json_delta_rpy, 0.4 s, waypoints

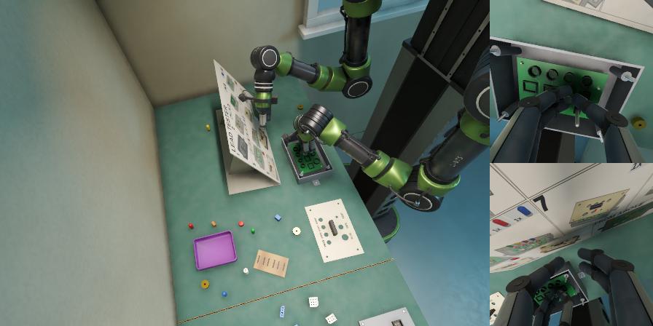R 339 -228 122, 0 0 -100, -50 -86 0, 19, tips 0 -19 145, 12 18 147, -12 18 147. L 237 -103 45, -4 7 -100, -5 -100 -7, 0, tips 0 8 144, 12 -8 147, -12 -8 147. Base. Camera 592 390 926, -12 -51 -85, -92 38 -9

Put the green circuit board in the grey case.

{"right": {"position": {"x": 0.0, "y": 0.1, "z": -0.1}, "thumb": {"thumb_x": 0.0, "thumb_y": -0.2, "thumb_z": 0.1}, "index": {"index_x": 0.0, "index_y": 0.3, "index_z": 0.1}, "middle": {"middle_x": 0.0, "middle_y": -0.4, "middle_z": 0.1}}, "left": {"position": {"x": -0.7, "y": 0.2, "z": -10.4}, "rotation": {"roll": 0.1, "pitch": 0.1, "yaw": 0.0}, "thumb": {"thumb_x": 0.0, "thumb_y": -10.0, "thumb_z": -4.2}, "index": {"index_x": 0.0, "index_y": 9.4, "index_z": -3.6}, "middle": {"middle_x": 0.0, "middle_y": 9.0, "middle_z": -3.8}}, "base": {"forward": 0.1, "left": 0.1, "turn_left": 0.0}}
